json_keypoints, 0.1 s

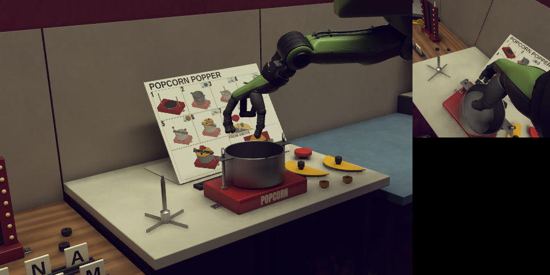R 314 -275 183, 10 11 -99, 89 -45 3, 60, tips 15 12 124, 23 88 126, 6 85 125, -10 40 66. Base. Camera 203 945 528, 16 -95 -28, -99 -15 -5
{"arm": {"points": [302.2, -288.7, 302.0, 278.3, -257.0, 182.0, 349.2, -293.1, 184.7], "thumb": [15.4, 11.9, 124.5], "index": [23.3, 87.8, 125.6], "middle": [5.9, 85.3, 125.4], "ring": [-10.0, 40.0, 66.2]}, "base": [0.0, 0.0, 0.000]}

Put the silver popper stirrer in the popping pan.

{"arm": {"points": [318.3, -264.0, 303.1, 317.2, -227.0, 185.0, 371.5, -252.9, 191.9], "thumb": [15.4, 21.7, 124.5], "index": [23.3, 76.8, 125.6], "middle": [5.9, 73.4, 125.4], "ring": [-10.1, 40.2, 66.4]}}
